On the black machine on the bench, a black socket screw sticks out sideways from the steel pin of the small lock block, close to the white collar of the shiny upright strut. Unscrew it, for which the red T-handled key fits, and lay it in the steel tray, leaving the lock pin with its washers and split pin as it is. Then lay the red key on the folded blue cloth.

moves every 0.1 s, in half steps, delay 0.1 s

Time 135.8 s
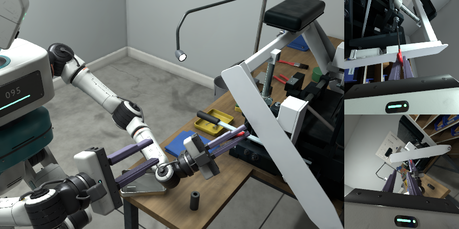C535 R496637405569507572531588463036e386663384 L562657456583448520445428541010e470686508

L495490509479500476500
L495492509481500476500
L497494504
L498496500496500499500
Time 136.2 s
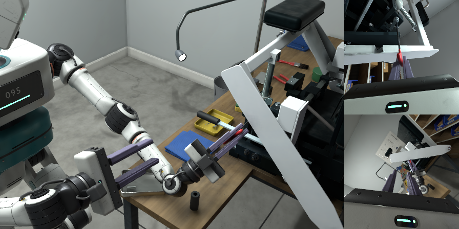C535 R496637405569507572531588463036e386663384 L560656457572436528433446550010e466680495

L495498495500500504500
L493500491
L494502487507500509500
L498506484515500522500
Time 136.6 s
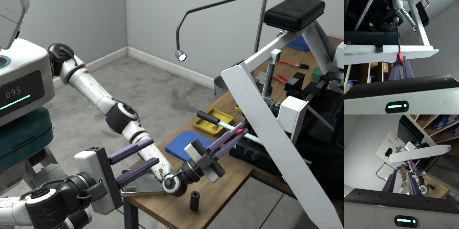C535 R496637405569507572531588463036e386663384 L560656457573437528433444550010e466680495

L504508487522500530500
L509512495524500529500
L509512493524500527500
L509514493528500535500
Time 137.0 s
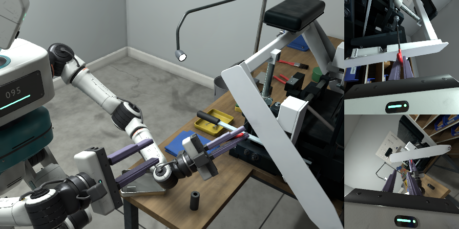C535 R496637405569507572531588463036e386663384 L561658454585452519448424539010e469686507

L513524492541500555500e514508547
L511532493553500570500e517496536
L507536493560500577500e517478508
L502540498565500585500e518456480
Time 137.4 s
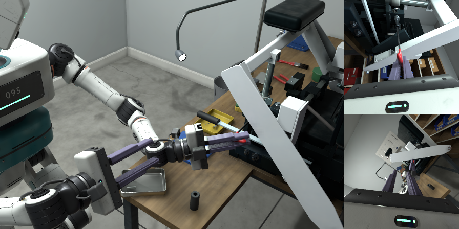C535 R496637405569507572531588463036e386663384 L563663452599488509487401510010e472687516

L490540503565506589500
L477534509564512591500
L466526516561522589500
L458514519555528584500
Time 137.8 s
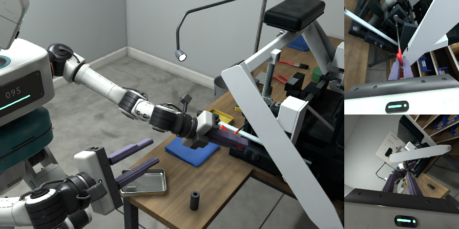C535 R496637405569507572531588463036e386663384 L562670454591540511542415469010e476675509

L462506519542524565500
L474502515529516543500
L489502511515508520500
L501500508
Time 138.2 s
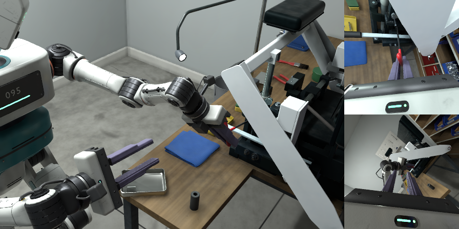C535 R496637405569507572531588463036e386663384 L554672458562576518567460437010e477658502

L503502506
L500504502
L499506504
hold
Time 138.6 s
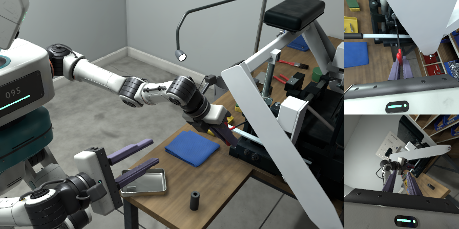C535 R496637405569507572531588463036e386663384 L554673458562576518567461437010e477658502

L500498502
L502494502
L502492502
L500494504
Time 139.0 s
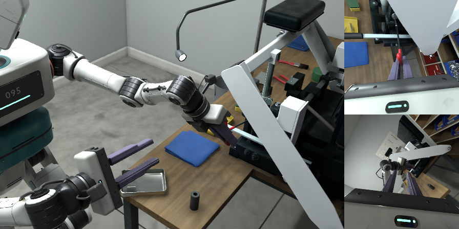C535 R496637405569507572531588463036e386663384 L553672458562577518567461437010e477658502

L500500504502498500500
L502504504504496498500
L506508499505492495500
L512508499507486495500
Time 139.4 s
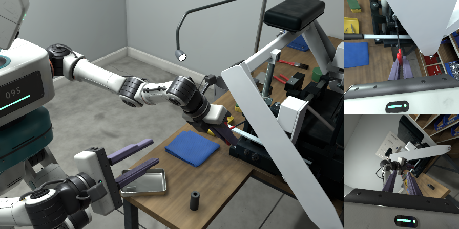C535 R496637405569507572531588463036e386663384 L554672459562576520567461437010e477657502

L516510496509484493500
L516510498509484493500
L516510498507486493500
L514508498505490493500
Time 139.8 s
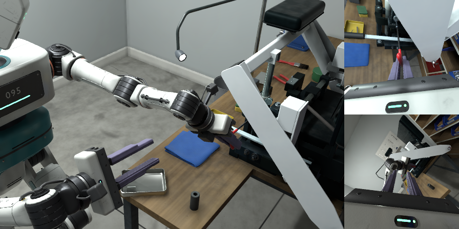C535 R496637405569507572531588463036e386663384 L557675458563571532572462442010e474653495

L508504501503494496500
L504502501
hold
hold
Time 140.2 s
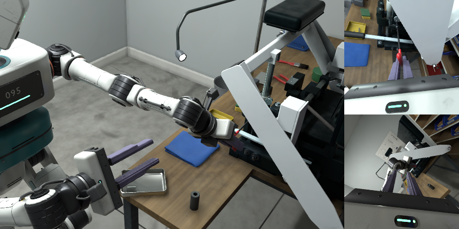C535 R496637405569507572531588463036e386663384 L559676458563569536574462444010e471649491

L508496497488500487500
L513494492478502472500
L513492492476502467500
L513490492474502465500
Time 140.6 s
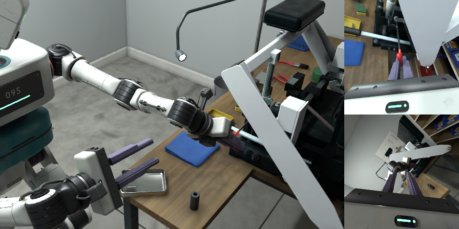C535 R496637405569507572531588463036e386663384 L560675457570565531569451447010e474657496

L515484490466502456500
L519476488454502439500
L519468488443502426500
L513462492438502421500
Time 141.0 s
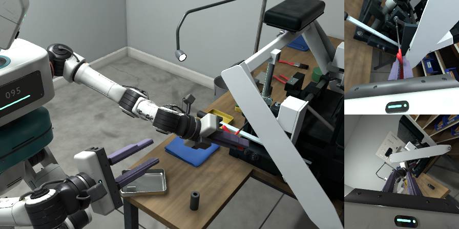C535 R496637405569507572531588463036e386663384 L563671455591538515541415468010e476672507

L510460497438502421500
L504460500438500421500
L499460504438500421500e484528502
L491462511438500421500e487508473
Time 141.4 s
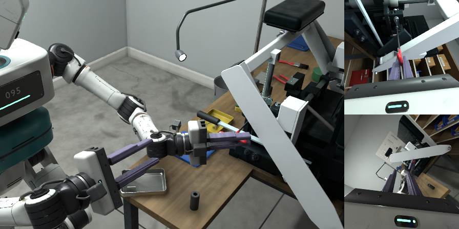C535 R496637405569507572531588463036e386663384 L564663454599486509485402510010e473686517

L489468511445500430500
L491478511462500452500
L493486509474500471500
L493490509479500476500
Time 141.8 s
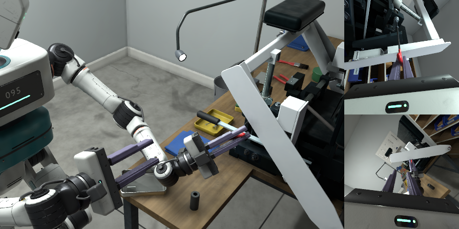C535 R496637405569507572531588463036e386663384 L562657455584449519446425539010e470686509

L495490509479500476500
L495490509479500476500
L495492509481500476500
L497494504
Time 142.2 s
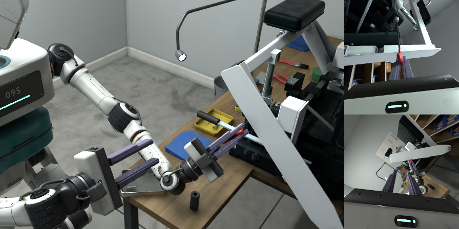C535 R496637405569507572531588463036e386663384 L560656456574438527435442549010e467682500

L498496500496500499500
L496498497500500502500
L493500491500500502500
L494504487507500511500
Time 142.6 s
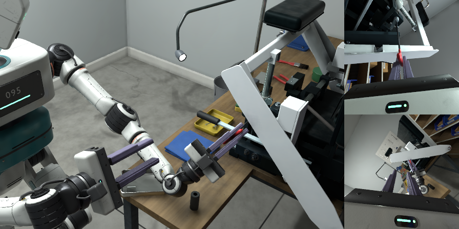C535 R496637405569507572531588463036e386663384 L560655457573437528433445550010e465680495

L502506488517500522500
L509510495522500530500
L509510493524500529500
L507510493524500527500
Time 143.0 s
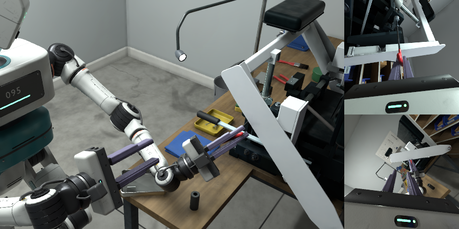C535 R496637405569507572531588463036e386663384 L560657454581446522442431544010e468685504

L511516495529500537500e516508546
L513524492543500555500e520500550
L511534493555500572500e519492536
L507538493562500581500e517476506
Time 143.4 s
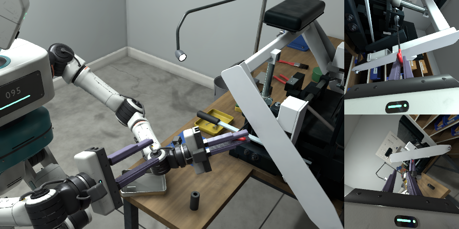C535 R496637405569507572531588463036e386663384 L563661453596475511474406520010e471687514

L500540498565502587500e518456480
L488540503565506589500e520436463
L477534509563512589500e516422454
L466524516559522589500
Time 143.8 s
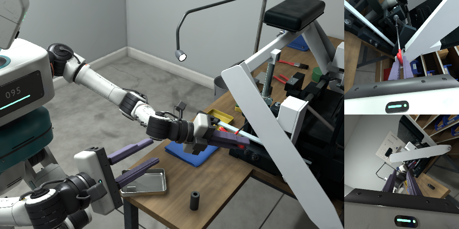C535 R496637405569507572531588463036e386663384 L562670453593534511536411473010e475678512

L458514519553528584500
L464506519540524564500
L476502515527516539500
L489502511514508518500
